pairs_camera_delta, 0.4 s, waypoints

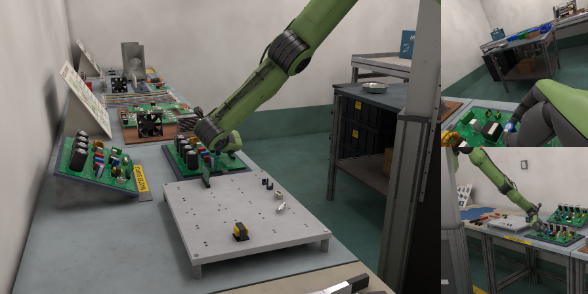R -4 2 1241, -34 36 87, 89 -17 42, 5, tips 18 33 124, 18 60 126, 6 45 62, -10 43 56. Base. Camera 414, -2 -94 -33

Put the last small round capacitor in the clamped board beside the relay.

position x=-1 y=+5 z=+2 grip=-5 thumb thumb_x=+2 thumb_y=+20 thumb_z=-7 index index_x=+1 index_y=-20 index_z=-8 middle middle_x=+0 middle_y=+0 middle_z=+0 ring ring_x=+0 ring_y=+0 ring_z=+0
